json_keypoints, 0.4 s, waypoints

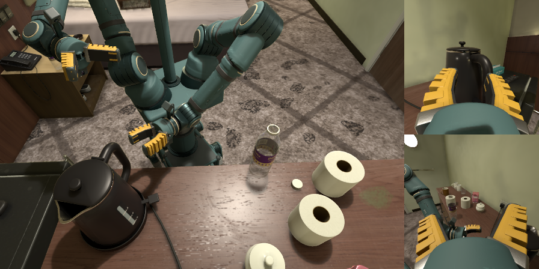R 287 -282 1329, 89 45 -7, 45 -87 19, 87. L 385 -273 1122, 25 -95 18, -95 -27 -13, 48. Camera 795 -311 1622, -53 32 -78, 54 84 -2
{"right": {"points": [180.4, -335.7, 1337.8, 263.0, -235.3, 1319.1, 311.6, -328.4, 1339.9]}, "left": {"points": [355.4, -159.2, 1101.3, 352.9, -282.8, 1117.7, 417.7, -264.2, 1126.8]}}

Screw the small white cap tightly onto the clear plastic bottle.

{"right": {"points": [180.4, -335.5, 1337.8, 263.0, -235.2, 1319.1, 311.5, -328.2, 1339.9]}, "left": {"points": [431.4, -83.3, 1190.2, 442.9, -205.9, 1171.4, 504.1, -180.6, 1162.6]}}
